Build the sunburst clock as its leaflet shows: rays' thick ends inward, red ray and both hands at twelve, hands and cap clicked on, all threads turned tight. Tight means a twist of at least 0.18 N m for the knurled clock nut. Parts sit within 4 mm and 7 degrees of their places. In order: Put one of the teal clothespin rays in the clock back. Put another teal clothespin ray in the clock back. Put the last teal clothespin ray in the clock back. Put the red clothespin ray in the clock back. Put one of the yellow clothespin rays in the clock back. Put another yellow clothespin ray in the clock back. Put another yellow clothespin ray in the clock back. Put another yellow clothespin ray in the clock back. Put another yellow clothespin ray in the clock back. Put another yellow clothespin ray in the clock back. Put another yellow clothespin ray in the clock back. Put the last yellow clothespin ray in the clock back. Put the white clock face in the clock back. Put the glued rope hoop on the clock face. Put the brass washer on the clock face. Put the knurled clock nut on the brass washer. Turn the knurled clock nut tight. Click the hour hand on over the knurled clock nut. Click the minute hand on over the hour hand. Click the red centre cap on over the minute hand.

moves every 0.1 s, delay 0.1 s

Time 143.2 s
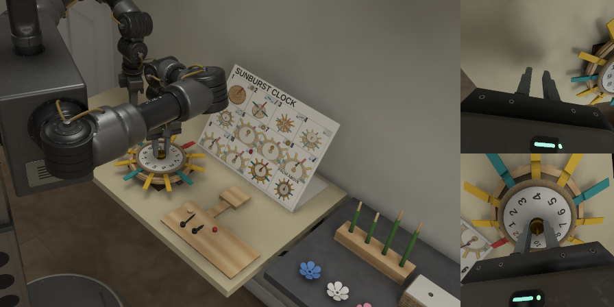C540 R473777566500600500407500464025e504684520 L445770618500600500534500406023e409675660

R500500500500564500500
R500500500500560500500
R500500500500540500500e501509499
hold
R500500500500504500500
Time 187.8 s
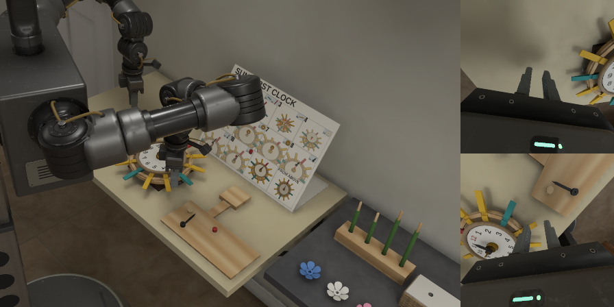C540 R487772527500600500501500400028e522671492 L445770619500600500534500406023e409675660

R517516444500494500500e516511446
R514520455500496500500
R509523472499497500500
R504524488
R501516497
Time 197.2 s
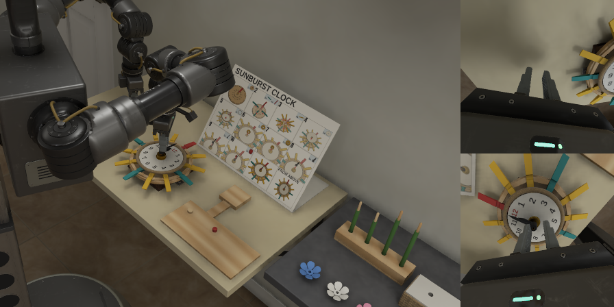C540 R477766562500600500489500401025e505670517 L445770619500600500534500406023e409676660

R535507446499490500500e534498452
R536509444499490500500e531500450
R535509445500490500500e527499448
R535508445500490500500
R535508446500490500500
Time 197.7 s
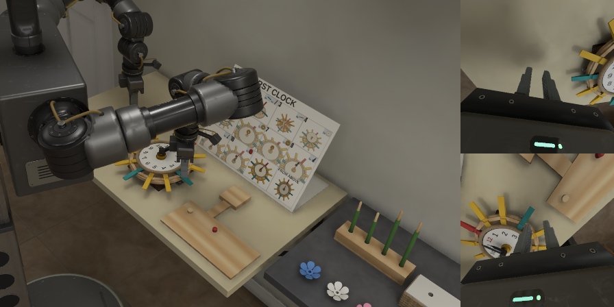C540 R494770536501600500506500400025e521669495 L445770618500600500534500406023e409675660

R536508445499490500500
R535508445499490500500
R535509446500490500500e510501441
R530513453500491500500
R525519461500493500500
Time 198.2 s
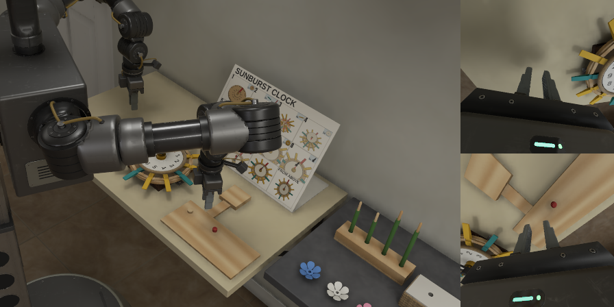C540 R512774510500600500523500403025e530670466 L445770618500600500534500406023e409675660

R515523477500496500500e503520474
R507523489499498500500e502527487
R502515497
R500507499
hold
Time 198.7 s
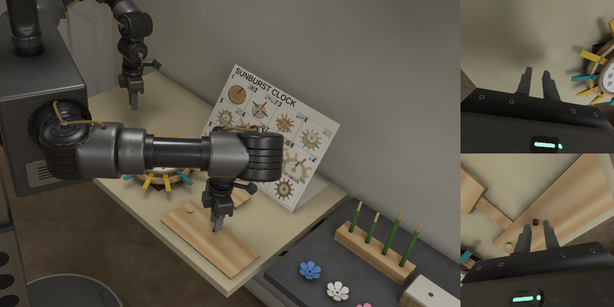C540 R518783501500600499528499404025e531679454 L445770618500600500534500406023e409676660

hold
hold
hold
R499507502501500500500
R498513502
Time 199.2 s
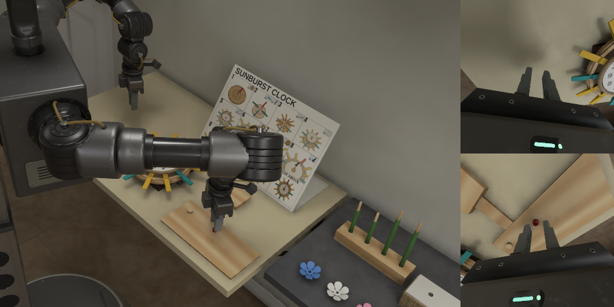C540 R518784501500600499528499404025e531679454 L445770618500600500534500406023e409676660

R498514502
R499510501
R500506500
R500503500
hold
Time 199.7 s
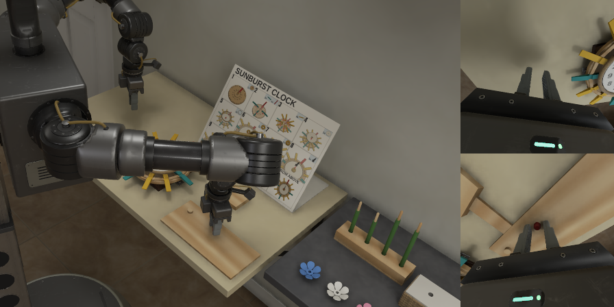C540 R517789502500600500528500404025e531683454 L445770618500600500534500406023e409676660

hold
R500500500500500500482
hold
hold
hold
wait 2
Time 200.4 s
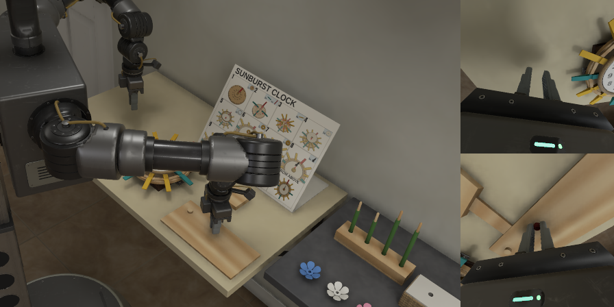C540 R517789502500600500528500404013e531683454 L445770618500600500534500406023e409676660

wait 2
R499486500
R498472502
R492463512
R484464524
R475472539e496480543
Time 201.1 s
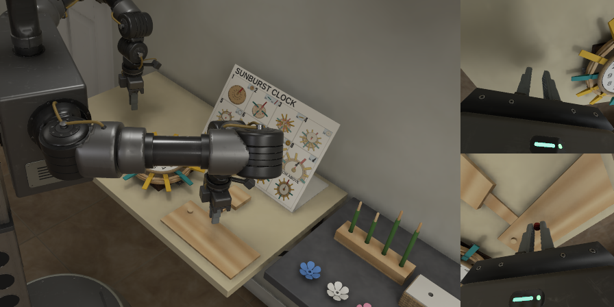C540 R515778505500600501528501404013e531677455 L445770618500600500534500406023e409676660

R469482549e493486557
R465489555
R464491556
R464491555
R464490555
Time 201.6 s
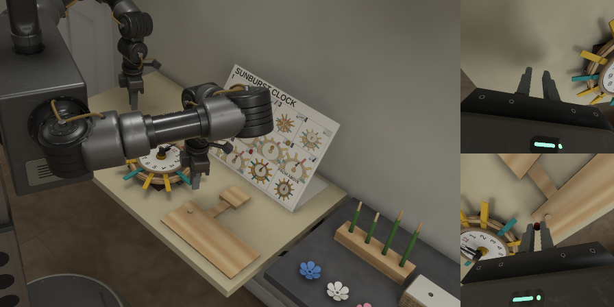C540 R499770529500600500528500404013e527671481 L445771619500600500534500406023e409675660

R464490555e473495557
R464490556e470496555
R464491555e467496552
R466493552
R473500541
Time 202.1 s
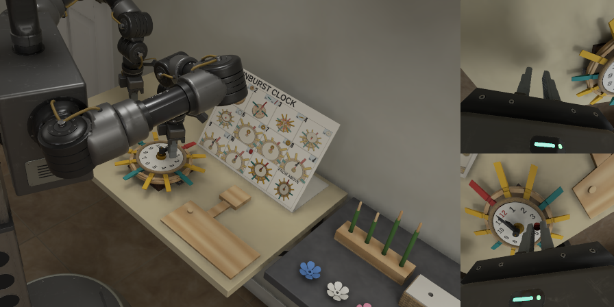C540 R480766556500600500528500404013e513670508 L445770619500600500534500406023e409675659

R482506528
R491507514
R497503505
hold
hold
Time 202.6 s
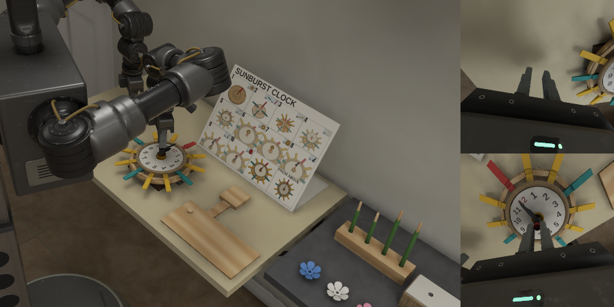C540 R474767566500600500528500404013e503672520 L445770618500600500534500406023e409675660

hold
hold
hold
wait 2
R500501499
R499502500
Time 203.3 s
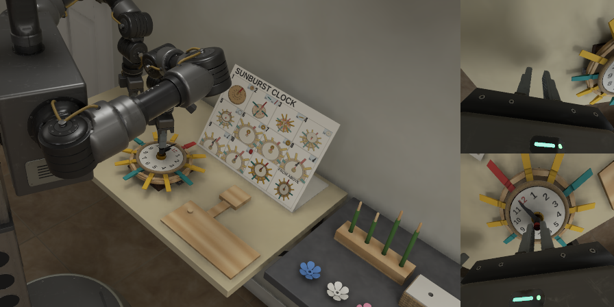C540 R474767566500600500528500404013e503672520 L445770618500600500534500406023e409675660

R499502500
R499502500
R500502499
R500502499
R500502500
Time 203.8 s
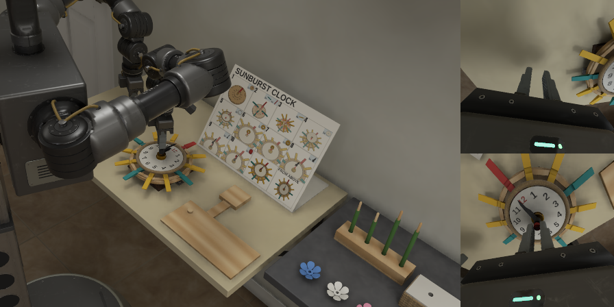C540 R473768566500600500528500404013e503673520 L445770618500600500534500406023e409675660

R500502500
hold
R500501500
hold
hold
hold
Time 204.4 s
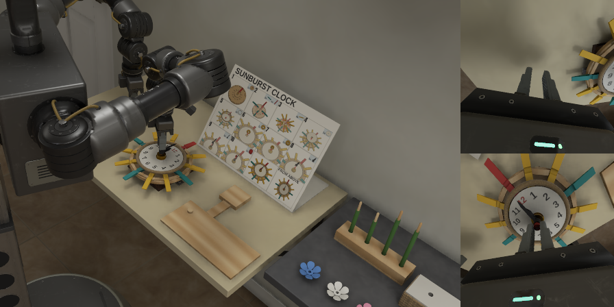C540 R473769566500600500528500404013e503673520 L445770618500600500534500406023e409675660

R500502500
R500504500
R500506500
R500508500
hold
hold
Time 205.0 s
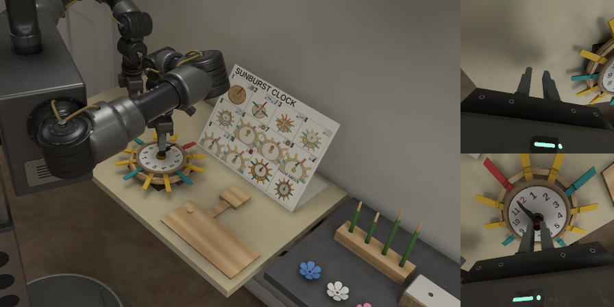C540 R473770566500600500528500404013e503674520 L445770618500600500534500406023e409675660

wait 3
R500503500
R500501500
R500499500
R500497500
hold
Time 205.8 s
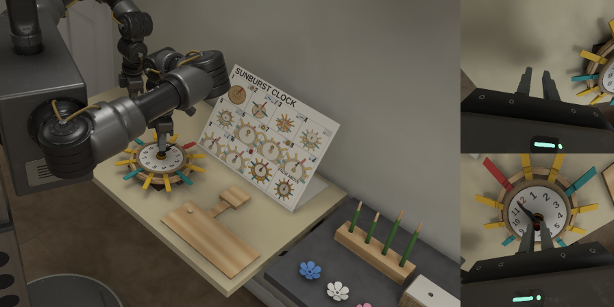C540 R473770566500600500528500404013e503674520 L445770618500600500534500406023e409675659

hold
hold
hold
hold
R500499500
R500500500500500500511
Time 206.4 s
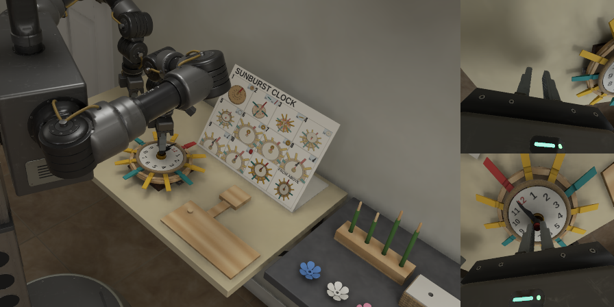C540 R473770566500600500528500404013e503674520 L445770618500600500534500406023e409675660

hold
hold
hold
R500499499
R500495499
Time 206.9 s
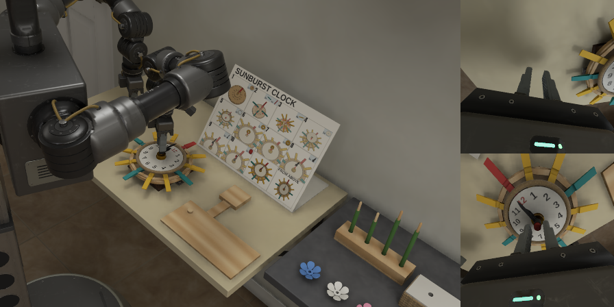C540 R473770566500600500528500404024e503674520 L445770618500600500534500406023e409675660

R500490498500500500503
R503486491
R508485481500500500508
R515491466
R520499452500500500508e529495462
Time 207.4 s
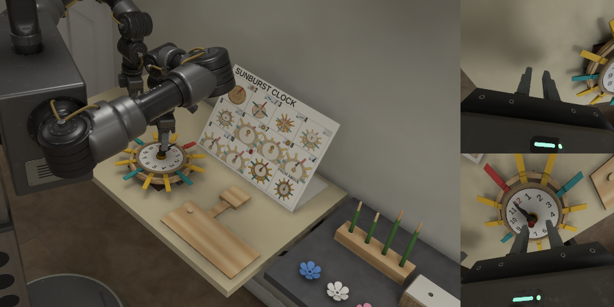C540 R475764562500600500528500404035e506670517 L445770619500600500534500406023e409675660

R523506444e531497455
R523506443500500501508
R523506443
R523506444499500500507
R523507443
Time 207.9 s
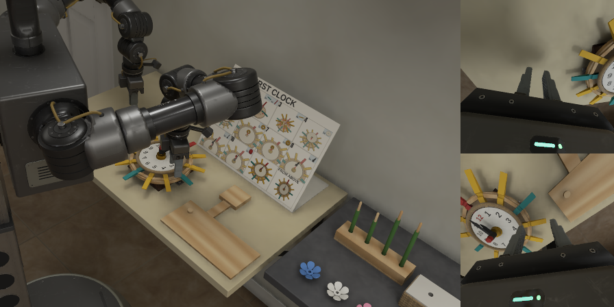C540 R487767535500600501528501404057e520669495 L445770618500600500534500406023e409676660

R523507443499500500508
R523506444e515501442
R522506446500500500504e511500442
R518504456
R513503468
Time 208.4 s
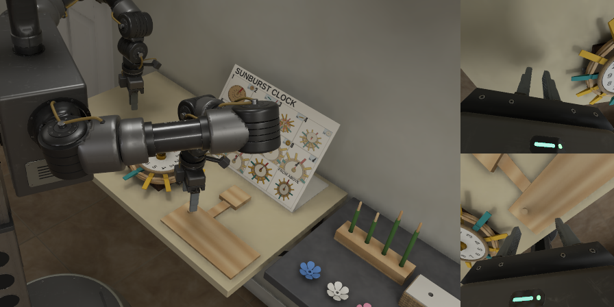C540 R499770508500600501528501404070e530671467 L445770618500600500534500406023e409675660

R507502482
hold
hold
hold
hold
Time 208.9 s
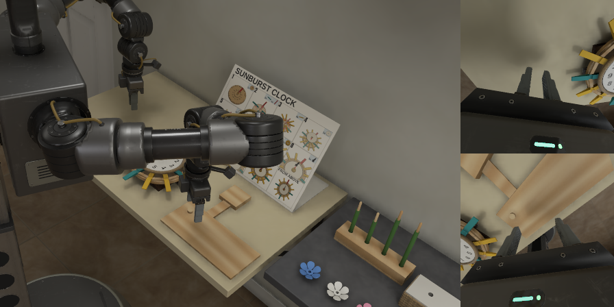C540 R502770501500600500528500404070e531671457 L445770618500600500534500406023e409675660

hold
hold
hold
hold
hold
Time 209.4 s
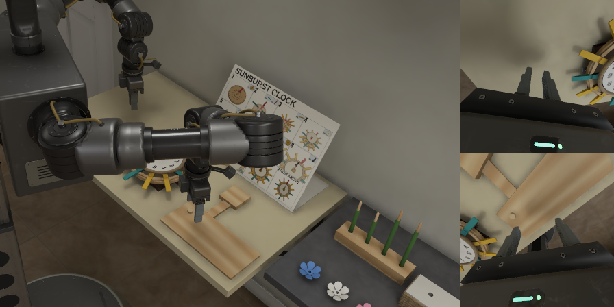C540 R502770501500600500528500404070e531671457 L445770618500600500534500406023e409675660

hold
hold
hold
hold
hold
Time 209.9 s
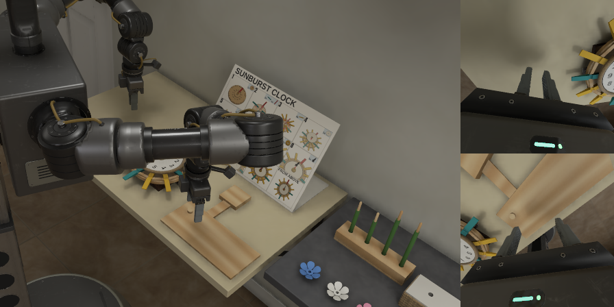C540 R502770501500600500528500404070e531671457 L445770618500600500534500406023e409675660

done
